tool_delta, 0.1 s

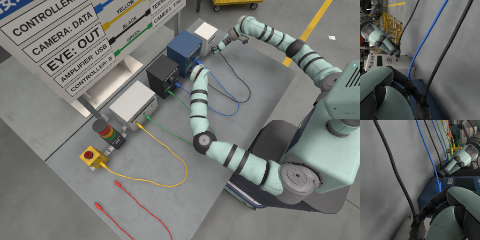R 213 776 755, -46 82 35, -62 -1 -79, 7, tips 14 25 90, 15 50 92, 6 38 53. L 89 776 596, -45 82 36, -61 1 -79, 6, tips 14 -25 90, 15 -51 91, 6 -38 52. Base. Camera 821, 2 92 38, 100 -2 0

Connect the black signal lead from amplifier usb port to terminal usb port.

R498500502500500500493t501506498i501494497m500500500 L499499502500500500494t500495498i501505497m500500500 B500500500
